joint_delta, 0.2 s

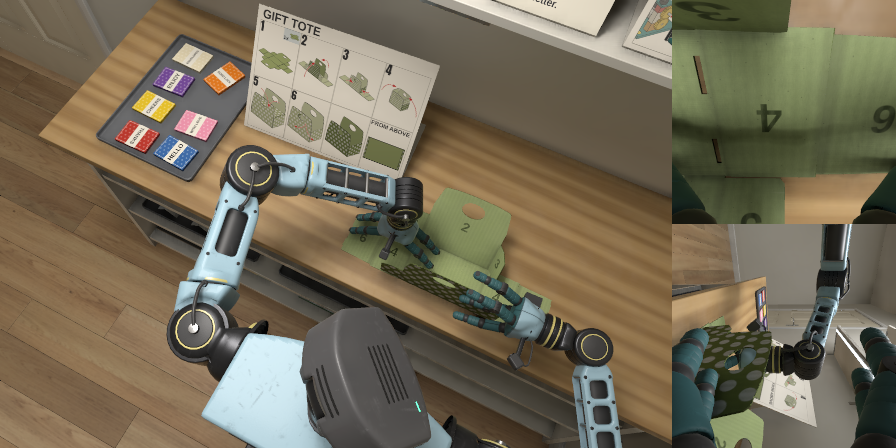R joints -4 58 -3 121 141 -65 -78, 362 -130 972, -2 100 -3, 0 4 100, 112, tips 19 -66 131, 19 66 131, -19 66 131, -19 -66 131. L joints 97 21 -112 90 -83 70 157, 474 54 795, 0 0 -100, -1 100 0, 112, tips 19 95 112, 19 -94 113, -19 -95 112, -19 95 112. Torso joints 603. Base. Camera -18 -29 1929, 38 18 -91, 45 -89 1

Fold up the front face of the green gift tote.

R685435378362461459520500t499500500i500499501m500499501r500501500 L496488492491495505505500t500499501i500502500m500501501r500500501 B500500500
